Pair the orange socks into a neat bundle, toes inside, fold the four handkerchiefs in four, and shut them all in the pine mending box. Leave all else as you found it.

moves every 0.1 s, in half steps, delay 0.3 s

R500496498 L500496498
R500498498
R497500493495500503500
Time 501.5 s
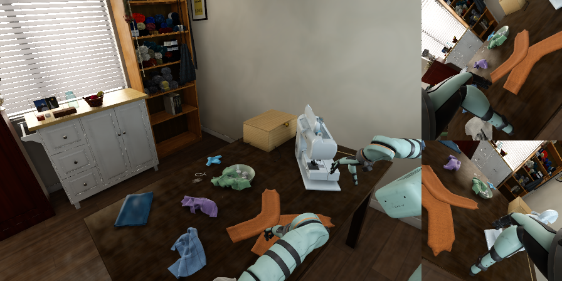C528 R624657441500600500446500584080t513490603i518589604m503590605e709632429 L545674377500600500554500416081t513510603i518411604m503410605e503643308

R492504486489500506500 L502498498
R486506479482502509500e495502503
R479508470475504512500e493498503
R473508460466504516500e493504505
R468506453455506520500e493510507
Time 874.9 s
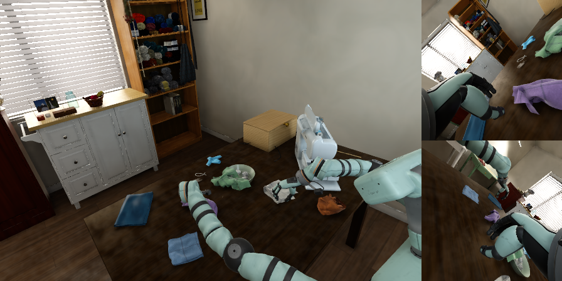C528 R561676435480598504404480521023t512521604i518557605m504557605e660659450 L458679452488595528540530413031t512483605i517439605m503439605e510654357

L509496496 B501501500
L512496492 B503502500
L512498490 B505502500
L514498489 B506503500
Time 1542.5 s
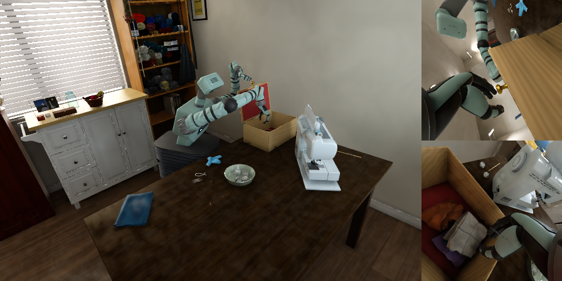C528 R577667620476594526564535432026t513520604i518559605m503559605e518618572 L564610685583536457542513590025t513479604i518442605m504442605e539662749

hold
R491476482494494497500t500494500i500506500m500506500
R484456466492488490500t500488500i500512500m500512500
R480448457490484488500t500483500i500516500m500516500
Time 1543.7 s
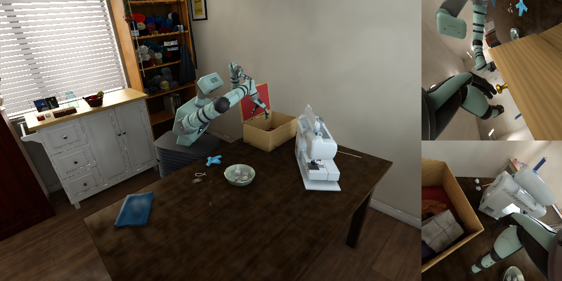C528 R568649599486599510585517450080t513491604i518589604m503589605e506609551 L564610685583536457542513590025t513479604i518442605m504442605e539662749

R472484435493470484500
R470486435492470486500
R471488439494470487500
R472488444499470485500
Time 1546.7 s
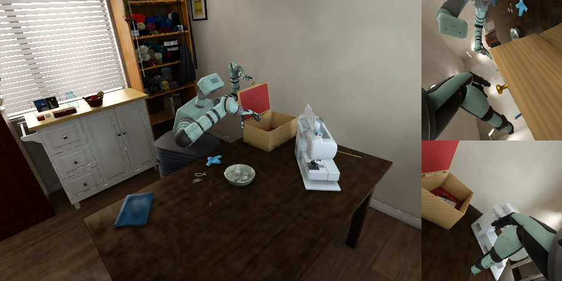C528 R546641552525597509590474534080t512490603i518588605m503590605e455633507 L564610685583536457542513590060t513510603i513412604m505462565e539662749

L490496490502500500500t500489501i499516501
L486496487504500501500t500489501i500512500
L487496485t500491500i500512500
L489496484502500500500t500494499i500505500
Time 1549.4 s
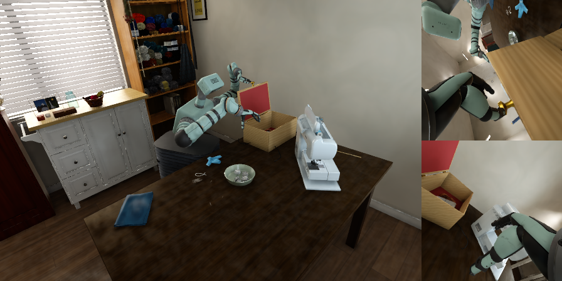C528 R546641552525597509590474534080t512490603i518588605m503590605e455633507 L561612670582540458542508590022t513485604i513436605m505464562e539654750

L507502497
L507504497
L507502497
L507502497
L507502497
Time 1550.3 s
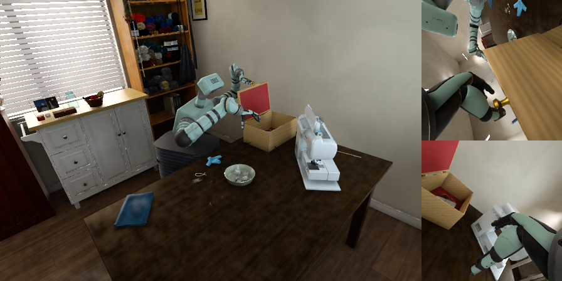C528 R546641552525597509590474534080t512490603i518588605m503590605e455633507 L564614669582540458542508590022t513485604i513436605m505464562e540655749

L507502497
L507502497
L507502497
L505500497
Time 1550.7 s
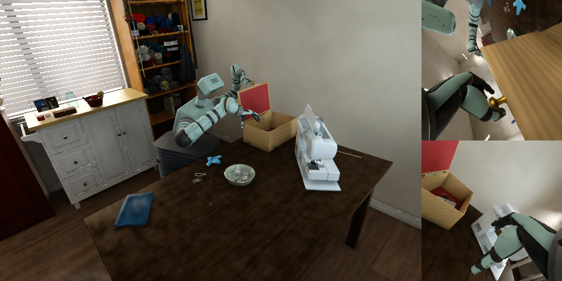C528 R546641552525597509590474534080t512490603i518588605m503590605e455633507 L566615668582540458542508590023t513485604i513436605m505464562e540656749

L502500498
hold
hold
hold
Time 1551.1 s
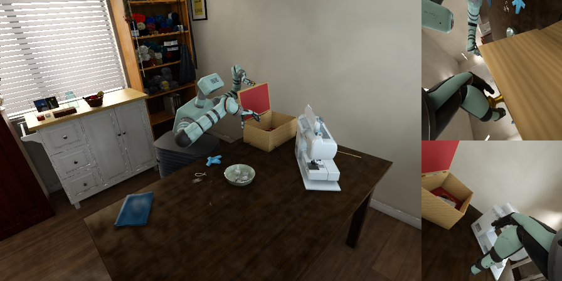C528 R546641552525596509590474534080t512490603i518588605m503590605e455633507 L568616667582539458542508590023t513485604i513436605m505464562e540656749

Lm501500501
Lt500495500i500504500
hold
Li500504500
Lt500496500i500504500m499500500
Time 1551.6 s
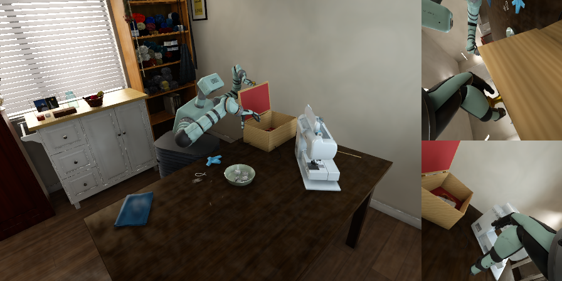C528 R546641552525597509590474534080t512490603i518588605m503590605e455633507 L569616667582540458542508590023t513485604i513436605m505464562e540656749

Li500504500
Lt500497500i500504500
Lt500496500i500504500
Li500504500
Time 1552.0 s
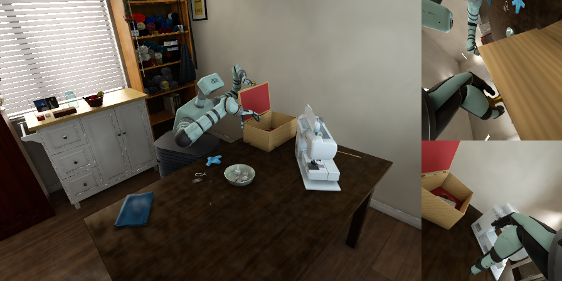C528 R546641552525597509590474534080t512490603i518588605m503590605e455633507 L568616667582539458542508590015t513480604i513441605m506464563e540656749

Lt500496500i500504500
Lt500496500i500504500
Lt499496500i500504500
Lt499496500i500505500
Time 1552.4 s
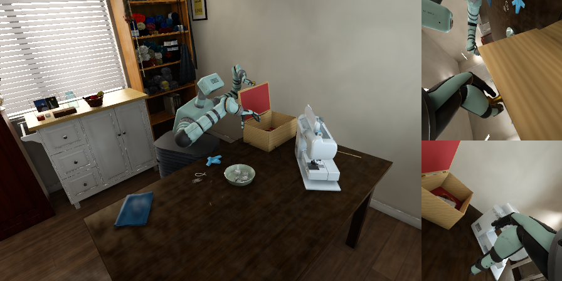C528 R546641552525597509590474534080t512490603i518588605m503590605e455633507 L568616667582539458542508590009t513476604i513446605m505464563e540656749

Lt500501500i501505500
Li501505500
Lt501496499i501503499
Lt501490498i501507497m500500498
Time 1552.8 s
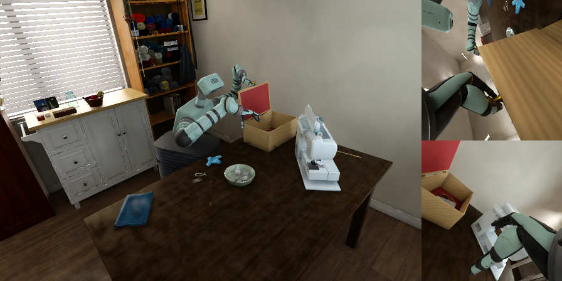C528 R546641552525597509590474534080t512490603i518588605m503590605e455633507 L569616668582539458542508590003t513473605i513450605m505464563e540656749

Lt501489497i501507496m500500497
Li501508497
Lm500500497
Lt500491497i501509497
Lm500500497
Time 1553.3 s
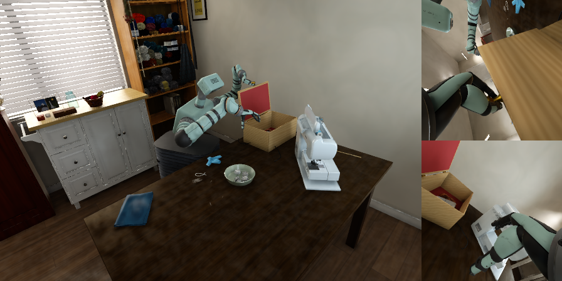C528 R546641552525597509590474534080t512490603i518588605m503590605e455633507 L569616667582539458542508590001t513472604i514453605m505463561e540656749

Lt501490497
Lm500500497
hold
Lt501489497i502509497m500500498
Lm500500498
Lm500500498
Li501510496m500499498
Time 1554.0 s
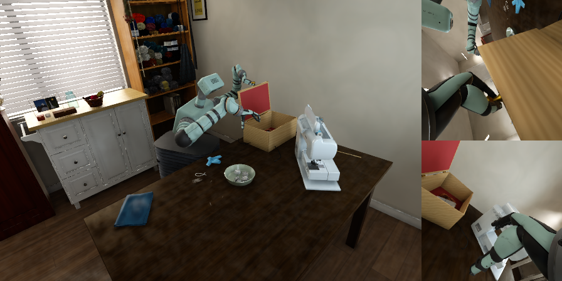C528 R546641552525597509590474534080t512490603i518588605m503590605e455633507 L569616668582540458542508590001t513472604i514453605m505463555e540656749

Li501511496
Lt501488496
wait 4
L498496498
L501494494502500500500
L506494489504500501500
L509494485506500501500
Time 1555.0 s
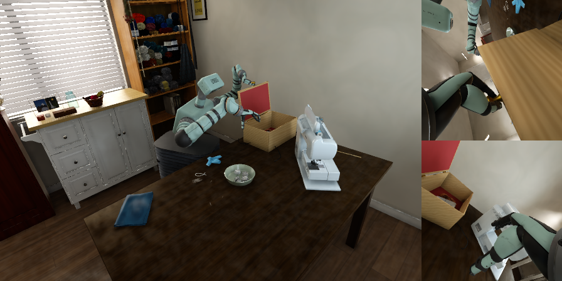C528 R546641552525597509590474534080t512490603i518588605m503590605e455633507 L569616667582540458542508590001t513471604i514453605m505462553e540656749

L512492482506500501500
L514492480506500501500
L517492477508500502500
L518494471509500504500
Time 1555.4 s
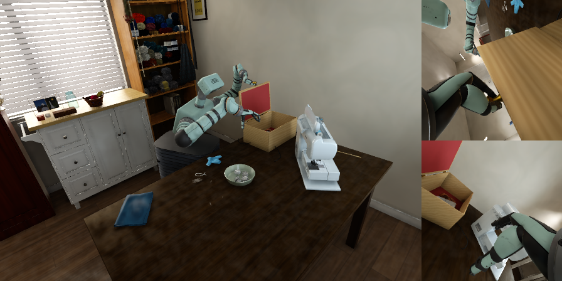C528 R546641552525597509590474534080t512490603i518588605m503590605e455633507 L571616665581542460542505591001t513471604i514453605m505462553e540652749

L520494469509500504500
L521496467512502502500
L523498466512502502500
L525498468509500504500e423370475
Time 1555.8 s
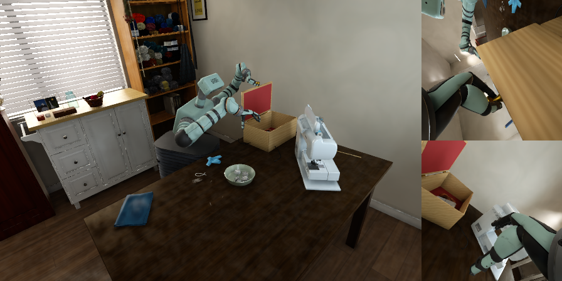C528 R546641552524597509590474534080t512490603i518588605m503590605e455633507 L576615659580547463542500591001t513472604i514454605m505462553e538641749

L526500468510498502500
L527502465512500502500
L526506462511502504500e509448445
L526508462511502504500e522466449
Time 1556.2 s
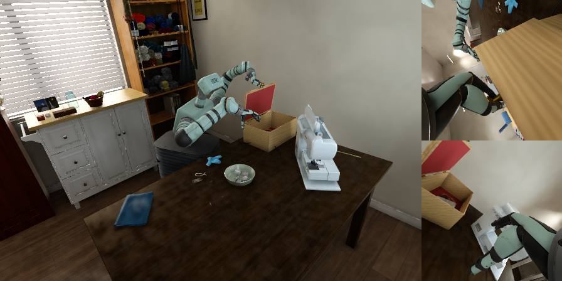C528 R546641552525597509590474534080t512490603i518588605m503590605e455633507 L582616652579552467542493590000t514471604i514455605m505462553e525618746

L523510464512502502500t499488496e526474450
L521510465512502502500e528480450
L521512467509502504500e530486453
L519512467509504504500e529490455
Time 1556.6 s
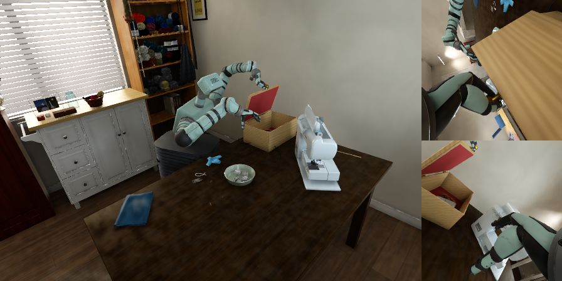C528 R547641552524597509590474534080t512490603i518588605m503590605e455633507 L589619644577558472543486589000t514470604i514456604m505462553e525605735

L516512470509504504500e528496459
L513512474507502503500e527500465
L508508479506502501500e522502472
L503504484504502501500e516502479
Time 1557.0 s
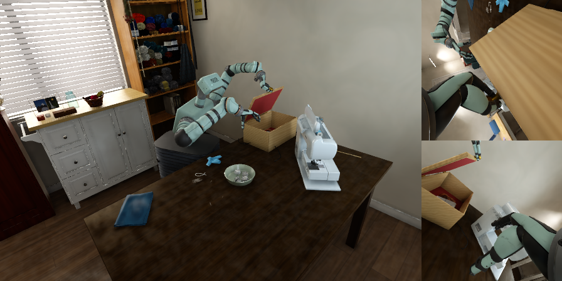C528 R546641552524597509590474534080t512490603i518588605m503590605e455633507 L595622637574562476545479587000t514470604i514457604m505462553e530601725

L500500492e511502486
Lt499489496i501506497e505500493
hold
hold
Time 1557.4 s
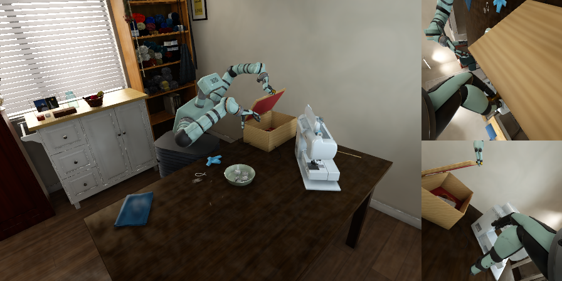C528 R546641552524597509590474534080t512490603i518588605m503590605e455633507 L598625634573565478546477586000t514470604i514457604m505462553e534601720

L485490501500500498500
L478484506498500498500e500508512
L473480515494498497500e501518527
L471478523491498496500e501524537
L468476528489498496500e500526543
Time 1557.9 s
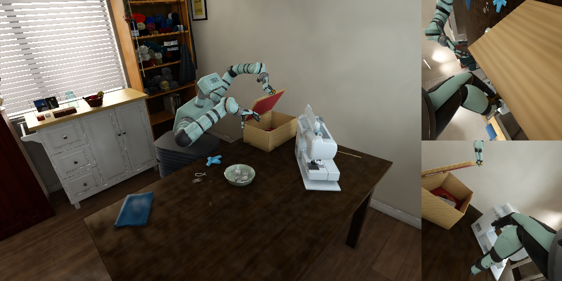C528 R546641552524597509590474534080t512490603i518588605m503590605e455633507 L597625634573564478546477586000t513469604i514457604m505462553e534601720

L465476532489498496500e496528544
L463478532489500496500
L463480532489500496500
L463482532489498496500
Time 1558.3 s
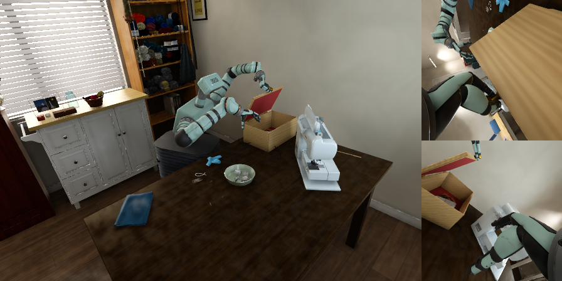C528 R546641552525597509590474534080t512490603i518588605m503590605e455633507 L593621639575561475544481588000t513469604i514457604m505462553e534606728

L463484534489498496500
L463486534489500496500
L463486534489500496500
L465488532489500496500
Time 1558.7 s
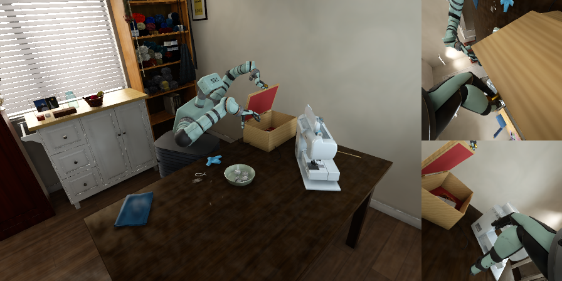C528 R546641552524597509590474534080t512490603i518588605m503590605e455633507 L586617646578555471543488590000t513469604i514457604m505462553e531614739

L468492528491500496500i501505498
L473492523492500498500
L479492516494500499500
L486490508
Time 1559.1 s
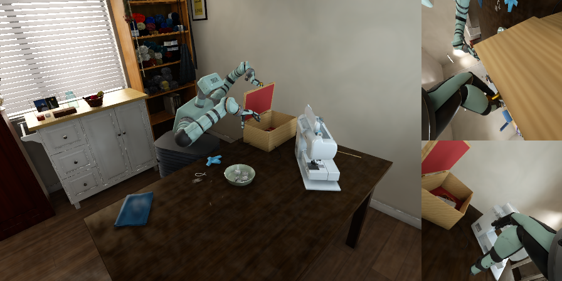C528 R546641552524597509590474534080t512490603i518588605m503590605e455633507 L580615653580550466542495591000t513469603i514457604m505462553e531625747

L491490502
hold
hold
hold
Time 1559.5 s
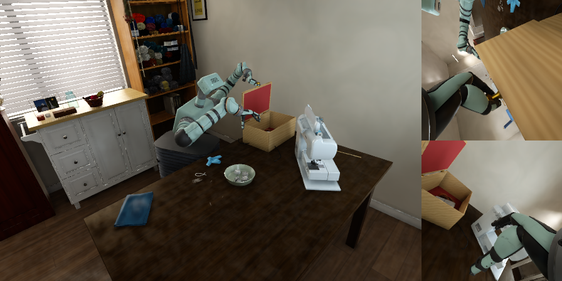C528 R546641552524597509590474534080t512490603i518588605m503590605e455633507 L576615657581547464542498591000t514467603i514456604m505462553e530631750

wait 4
L494494501502500500500t496492497i501507497e507500495
Le511502494
Le513504494
Le513504494
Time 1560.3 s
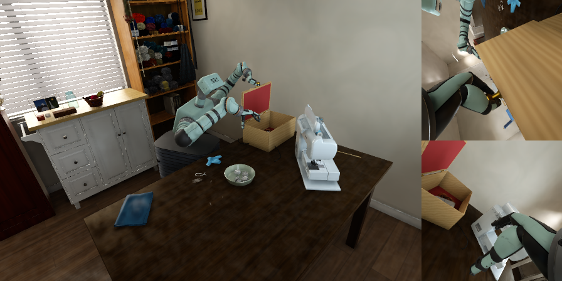C528 R546641552525597509590474534080t512490603i518588605m503590605e455633507 L576615657580547464542498591000t515467603i514456604m505462553e530631750

L494494501e518510493
Le524516490
Le536526484
Le543532478
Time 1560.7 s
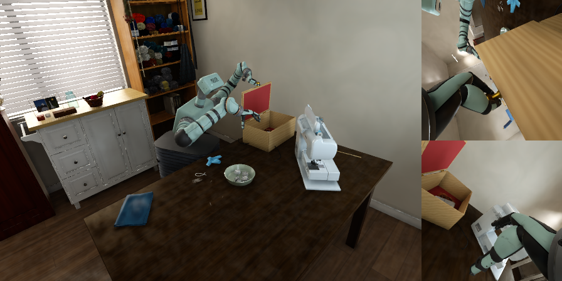C528 R546641552525597509590474534080t512490603i518588605m503590605e455633507 L576615657581547464542498591000t515467603i514456604m505462553e534633749

Le551538469
Le557544460
Le546534464
hold
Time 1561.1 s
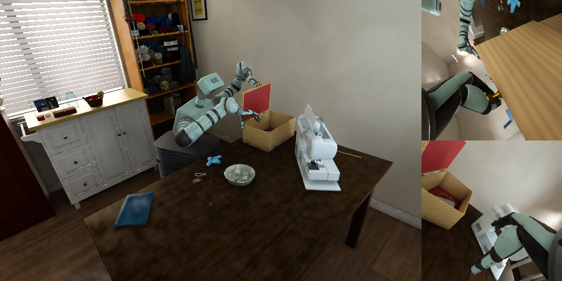C528 R546641552524597509590474534080t512490603i518588605m503590605e455633507 L576615657580547464542498591000t515467603i514456604m505462553e542640746

hold
hold
hold
L499496494504500501500
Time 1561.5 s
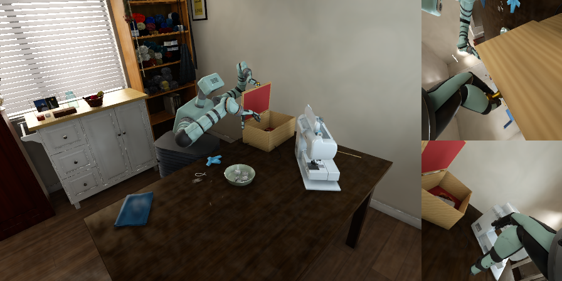C528 R547641552524597509590474534080t512490603i518588605m503590605e455633507 L576615657580547464542498591000t515467603i514456604m505462553e550646739

L504498489506498503500
L507498485507498503500t495493497
L512498480508498502500
L517500475509498504500
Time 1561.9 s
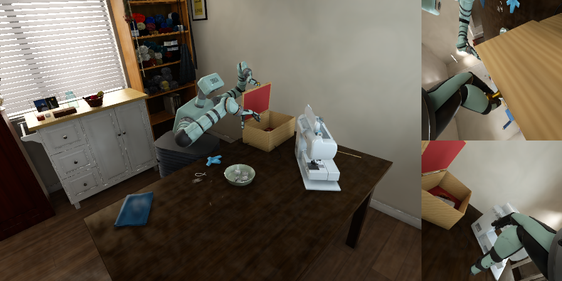C528 R546641552524597509590474534080t512490603i518588605m503590605e455633507 L577615656580548465542497591000t515467603i514456604m505462553e550646739

L519500473511500504500
L520502471511500504500
L522504470511498504500
L525506468511498504500
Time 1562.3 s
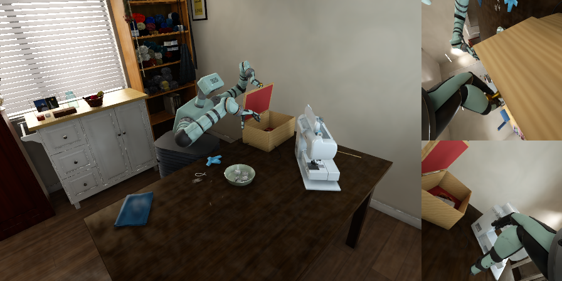C528 R546641552524597509590474534080t512490603i518588605m503590605e455633507 L581616652579553470540492591000t514467603i514456604m505462552e552641736

L525508466511500504500
L525510466513500505500
L523512466513500505500
L523514466511502504500
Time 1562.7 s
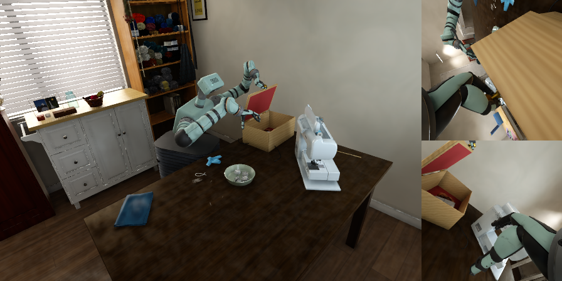C528 R546641552524597509590474534080t512490603i518588605m503590605e455633507 L587619645578558475540486591000t513467603i514456604m505462553e557638728

L523514468511504504500
L522516470513502505500t497492497i501506498
L522518470513502507500
L520522469511504506500
